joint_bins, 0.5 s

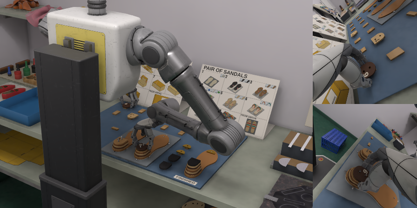R joints 10 43 -71 133 30 -56 -11, 269 -54 65, -1 1 -100, 1 100 1, 46, tips 13 18 134, 26 80 136, 7 80 136, -11 46 60. L joints 46 38 -51 50 103 -67 -89, 657 305 28, 0 0 -100, 0 100 0, 50, tips 13 -17 134, 26 -83 135, 7 -83 135, -11 -44 71. Torso joints 913. Base. Camera -1089 -947 989, 78 48 -41, 53 -85 3

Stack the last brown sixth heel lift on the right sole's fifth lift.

158 125 138 122 160 123 131 159 127 122 128 128 137 128 128 137 127 128 126 135 128 127 128 126 128 128 127 72 128 124 127 127 131 127 128 131 127 128 128 128 128 128 128 128
